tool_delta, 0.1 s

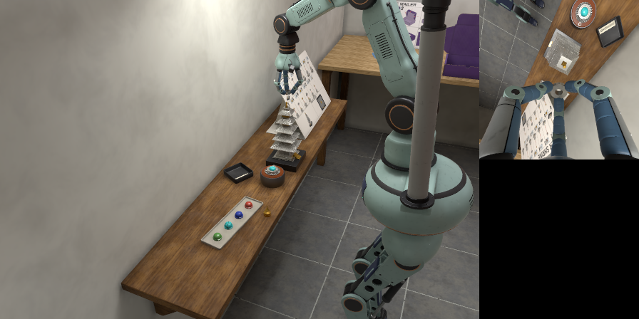R 149 655 1494, 1 100 -1, -90 2 43, 23, tips 0 -20 146, 17 9 146, -16 9 146. Base. Camera 961, -3 54 84, 100 5 0

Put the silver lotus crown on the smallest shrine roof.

R516496503500501500485t500507497i491495496m509494496
